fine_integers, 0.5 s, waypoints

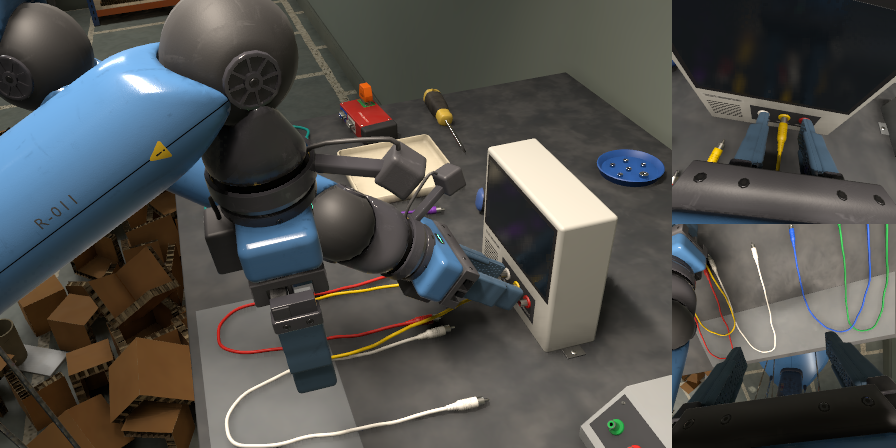R 452 -30 217, 8 10 -99, 17 -98 -9, 94. L 651 189 51, 79 20 -58, 24 -97 0, 37. Camera 504 -416 577, -4 82 -58, 100 0 -8
45199,-2990,21697,-30305,-2507,-1285,9400,65066,18944,5069,-26793,-3253,-13736,3660

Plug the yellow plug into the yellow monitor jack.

45222,-2980,21696,-30305,-2509,-1289,9400,60002,17669,9816,-26812,-3238,-13734,5977
